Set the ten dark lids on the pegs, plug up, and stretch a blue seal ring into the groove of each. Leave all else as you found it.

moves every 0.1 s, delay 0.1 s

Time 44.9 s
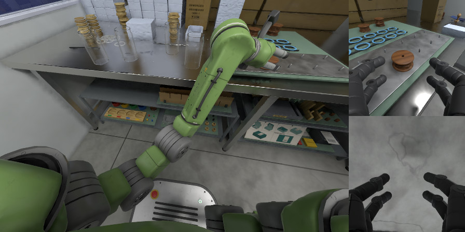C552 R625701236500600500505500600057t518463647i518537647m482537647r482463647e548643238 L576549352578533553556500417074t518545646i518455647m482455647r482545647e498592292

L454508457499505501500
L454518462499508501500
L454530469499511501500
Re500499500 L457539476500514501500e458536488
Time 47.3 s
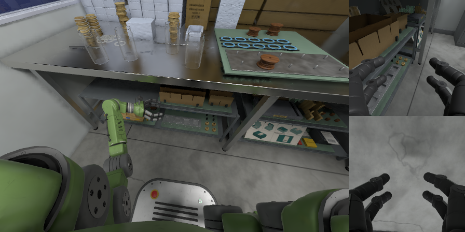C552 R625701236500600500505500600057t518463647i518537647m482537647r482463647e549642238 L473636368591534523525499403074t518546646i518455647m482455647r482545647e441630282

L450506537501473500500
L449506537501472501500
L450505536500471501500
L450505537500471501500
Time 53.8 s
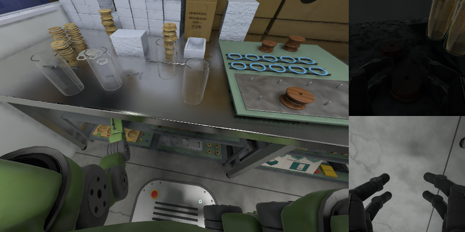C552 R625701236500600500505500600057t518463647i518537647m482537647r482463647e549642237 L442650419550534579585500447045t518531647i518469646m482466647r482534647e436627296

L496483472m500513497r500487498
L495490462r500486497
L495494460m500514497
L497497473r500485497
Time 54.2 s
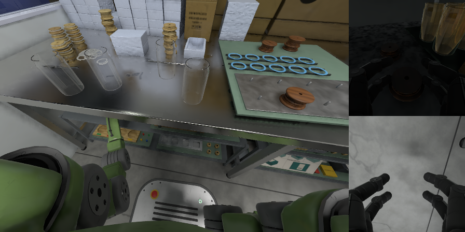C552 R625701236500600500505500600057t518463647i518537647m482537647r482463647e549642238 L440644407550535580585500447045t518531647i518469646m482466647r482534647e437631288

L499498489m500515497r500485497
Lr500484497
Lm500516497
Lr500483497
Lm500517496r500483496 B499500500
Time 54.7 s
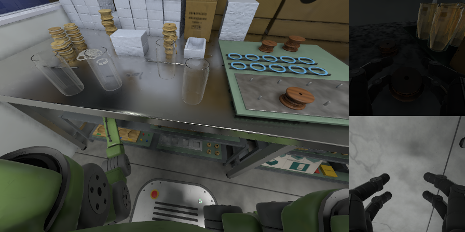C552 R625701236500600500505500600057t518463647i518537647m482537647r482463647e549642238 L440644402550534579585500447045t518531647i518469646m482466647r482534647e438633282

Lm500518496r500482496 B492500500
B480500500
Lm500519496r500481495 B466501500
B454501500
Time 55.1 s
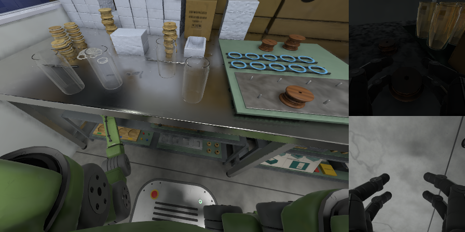C552 R625701235500600499505501600057t518463647i518537647m482537647r482463647e549642236 L440644401550535579585500447045t518531647i518469646m482466647r482534647e438633281

Lm500520496r500480495 B444501500
B438501500
Lm500521495r500480495 B436501499
Lr500479495 B437501499
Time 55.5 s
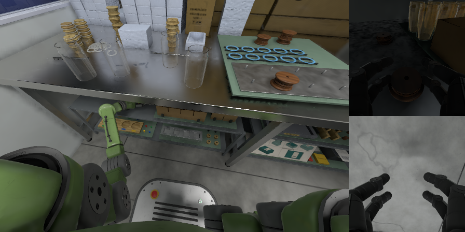C552 R625701236500600500505500600057t518463647i518537647m482537647r482463647e549642237 L440644402550534579585500447045t518531647i518469646m482466647r482534647e438633282

Lm500522495 B442501500
Lr500478495 B450501500
Lm500523495 B461501500
Lm500524494r500478494 B474501500
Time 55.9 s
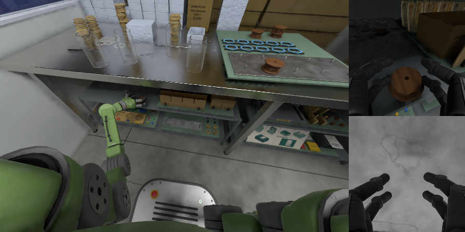C552 R625701236500600500505500600057t518463647i518537647m482537647r482463647e549642238 L440644403550534580585500447045t518531647i518469646m482466647r482533647e438633283

Lr500477494
Lm500524494
Lm500525494r500476494
hold
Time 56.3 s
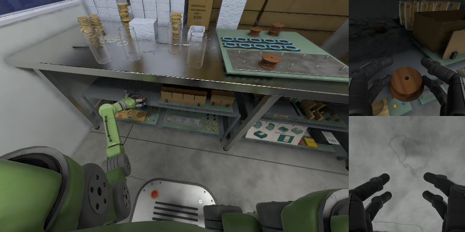C552 R625701236500600500505500600057t518463647i518537647m482537647r482463647e549642238 L440644403550534580585500447045t518531647i518469646m482466647r482533647e438633283

Lm500526493
Lr500475493
Lm500527493
Lr500474493
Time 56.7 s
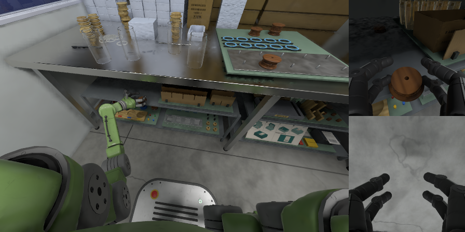C552 R625701236500600500505500600057t518463647i518537647m482537647r482463647e549642238 L440644402550534579585500447045t518531647i518469646m482466647r482534647e438633282

Lm500527492
Lm500528492r500473493
hold
L507498494500504500500m500529492
L521495481500513500500r500472492
L532493471500520500500m500529491
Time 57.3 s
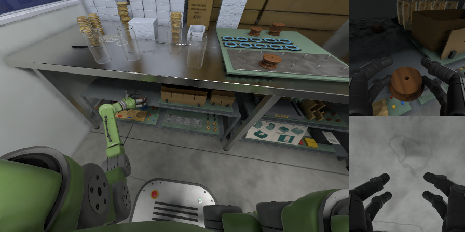C552 R625701236500600500505500600057t518463647i518537647m482537647r482463647e549642238 L442644400553534577582500443045t518531647i518469646m482467647r482534647e438633282

L536492467500523500500m500530491r500471492
L537493466500524500500
L538492466500524500500r500470492
L538493467500524499500m500531490r500470491
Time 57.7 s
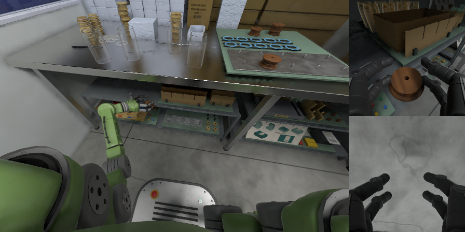C552 R625701236500600500505500600057t518463647i518537647m482537647r482463647e549642238 L457641387574535557561501421045t518531647i518469646m482467647r482534647e439632281

L538492467500524499500
L538492467499524500500r500469491
L539491467500523500500m500532490
L538489467500521500500
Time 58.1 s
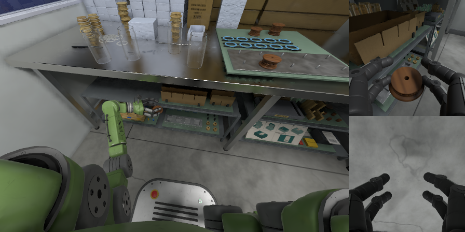C552 R625701236500600500505500600057t518463647i518537647m482537647r482463647e549642238 L474638373589535531532500405045t518531647i518469646m482467647r482533647e441631281

L538487468500519499500r500468490
L538483468499516499500m500533489
L537481468499514500500r500467490
L536479469500511500500
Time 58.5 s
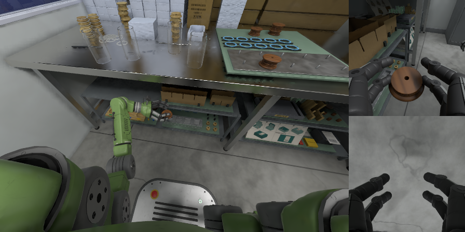C552 R625701236500600500505500600057t518463647i518537647m482537647r482463647e549642238 L489632359594534508509500400045t518531647i518469646m482467647r482533647e445629281

L536477470500508500500m500534489
L536474470500506499500r500466489
L535471471m500535488
L533470472
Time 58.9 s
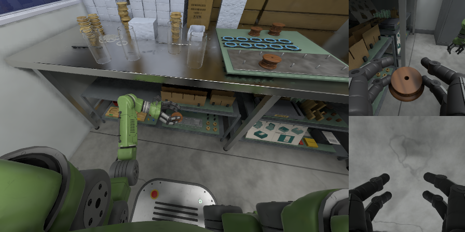C552 R625701236500600500505500600057t518463647i518537647m482537647r482463647e549642238 L504622347594535499499500400045t518531647i518469646m482467647r482533647e449628276

L532469473r500465489
L533468473500500500500
L533467475500498500500m500536487r500465488
L532465479500497499500r500464488
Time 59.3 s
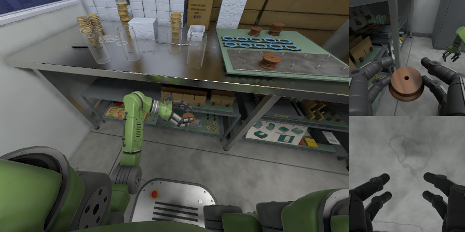C552 R625701236500600500505500600057t518463647i518537647m482537647r482463647e549642238 L518610336594535499499500400045t518531647i518469646m482467647r482533647e453627271

L531462483500495499500e509496500
L530461486500493499500m500537487e510494504
L530459489500491499500r500463488e512491506
L529457493500490499500m500538486r500463487e515487510
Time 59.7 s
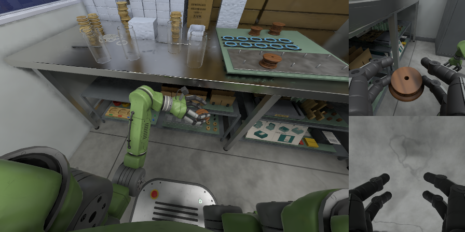C552 R625700236500600500505500600057t518463647i518537647m482537647r482463647e548642238 L531594329594534507508500400045t518531647i518469646m482467647r482533647e457625270

L528456497500488500500
L526456500500487500500
L526455502500486499500r500462487
L526455505501485499500m500539485r500462486
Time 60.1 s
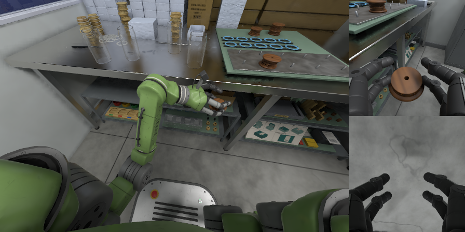C552 R625701236500600500505500600057t518463647i518537647m482537647r482463647e548642238 L543576329591535523524500403045t518531647i518469646m482467647r482533647e464618275

L526456507501484500500
L526458512500484500500r500461486
L527462519500484500500
L527468527501483500500e536473513
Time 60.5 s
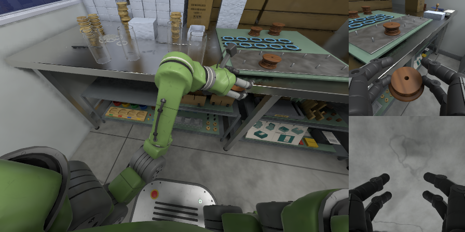C552 R625701236500600500505500600057t518463647i518537647m482537647r482463647e548642238 L554558334584535542545500410045t518531647i518469646m482467647r482533647e476607280

L525475535501483500500r500461485e535477515
L522483541501484499500e529480515
L519492545501486499500
L517498548501487500500
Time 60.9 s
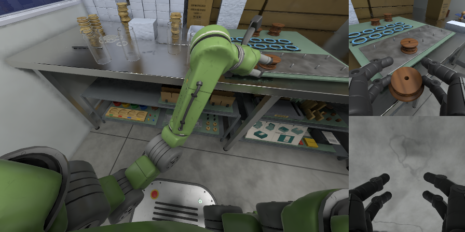C552 R625702236500600500505500600057t518463647i518537647m482537647r482463647e548642238 L564550349573534559563500423045t518531647i518469646m482467647r482533647e490596286

L515502550500488500500
L514503550500489500500
L514505550501489500500
L514504549501489500500
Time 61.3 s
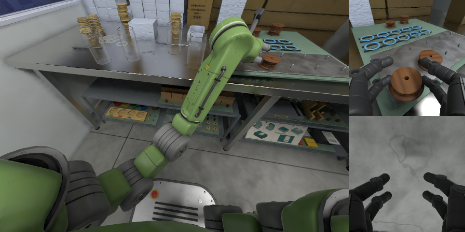C552 R625702236500600500505500600057t518463647i518537647m482537647r482463647e548642238 L571550369562535570575499434045t518531647i518469646m482467647r482533647e497590292

L514505549501489500500
L513504550501488500500
L513505550501488500500
L514504550501489500500
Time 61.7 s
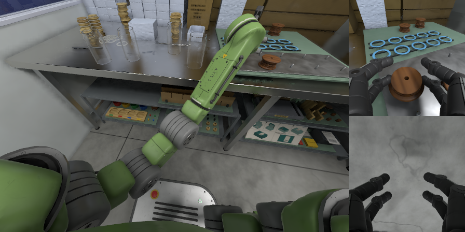C552 R625702236500600500505500600057t518463647i518537647m482537647r482463647e548642237 L577552390550534579585500447045t518531647i518469646m482467647r482533647e502582299

L514505550500489500500
L510503541500491500500
L504502522
hold
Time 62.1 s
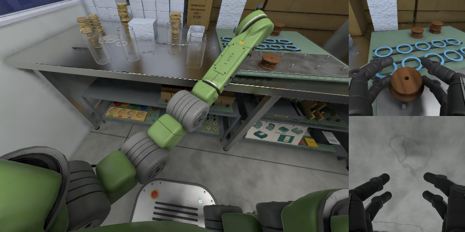C552 R625702236500600500505500600057t518463647i518537647m482537647r482463647e548642237 L582553408539534585591500459045t518531647i518469646m482467647r482533647e508566305

hold
hold
hold
L498500500
L498501500
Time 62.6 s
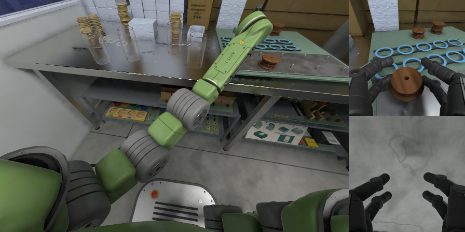C552 R625702236500600500505500600057t518463647i518537647m482537647r482463647e548642237 L582553409539534586591500459045t518531647i518469646m482467647r482533647e508565306

hold
L498500500
hold
hold
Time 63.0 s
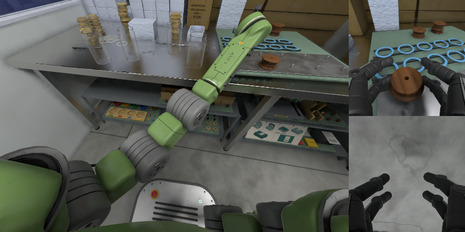C552 R625702236500600500505500600057t518463647i518537647m482537647r482463647e548642237 L582554409539534586591500459045t518531647i518469646m482467647r482533647e508566306

L495500491
L492501482
L490501478
L490500479
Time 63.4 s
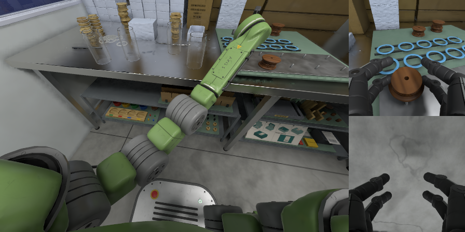C552 R625702236500600500505500600057t518463647i518537647m482537647r482463647e548642237 L580554405539534586591500459045t518531647i518469646m482467647r482533647e508570305

L493501485
L497502491
L498504497
L499508499
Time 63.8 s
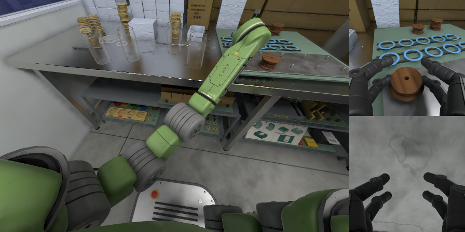C552 R625702236500600500505500600057t518463647i518537647m482537647r482463647e548642238 L578555399539534586591500459045t518531647i518469646m482467647r482533647e506576302

hold
L499502499
hold
hold
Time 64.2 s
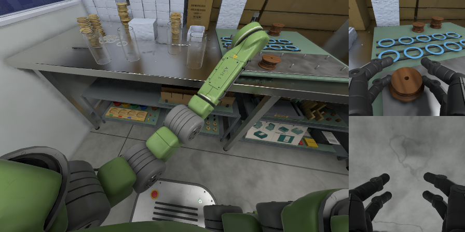C552 R625702236500600500505500600057t518463647i518537647m482537647r482463647e548642238 L578558399539534586591500459045t518531647i518469646m482467647r482533647e506577301

hold
hold
L500498499
hold
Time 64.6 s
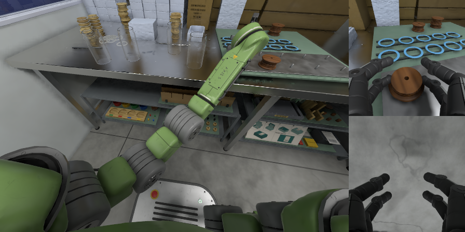C552 R625702236500600500505500600057t518463647i518537647m482537647r482463647e548642237 L578558399539534586591500459045t518531647i518469646m482467647r482533647e506578301

hold
L500498499500500500500
hold
hold
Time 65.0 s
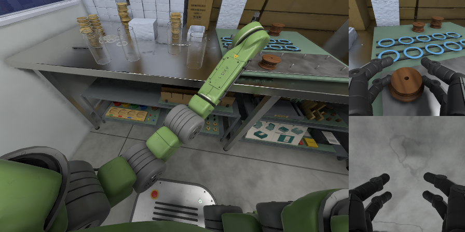C552 R625702236500600500505500600057t518463647i518537647m482537647r482463647e548642237 L578557399539535586591500459045t518531647i518469646m482467647r482533647e506577301

hold
L499504500
L499509499t500503500i500497501m500536487r500464487
L499508499t500509500i500491500m500531489r500470489
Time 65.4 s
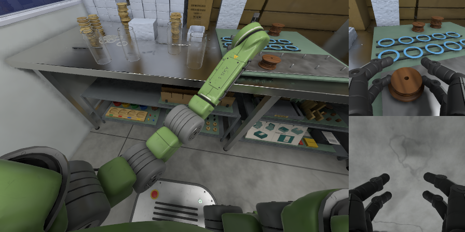C552 R625702236500600500505500600057t518463647i518537647m482537647r482463647e548642238 L578558399539535586591500459046t518531647i518469646m482467647r482533647e506577301

Lt500514500i500486500m500525492r500476492
Lm500523493r500478493
L499499500m500521494r500481494
Lm500519495r500483495
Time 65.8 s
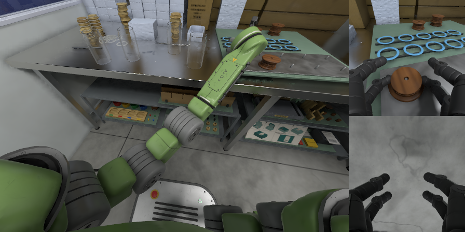C552 R625702236500600500505500600057t518463647i518537647m482537647r482463647e548642237 L578560399539535586591500459071t518544647i518457647m482466646r482533646e506579301

Lm500517495r500485496
Lm500514496r500487497
Lm500512497r500489498
Lm500510498r500491499
Lm500508498r500493499
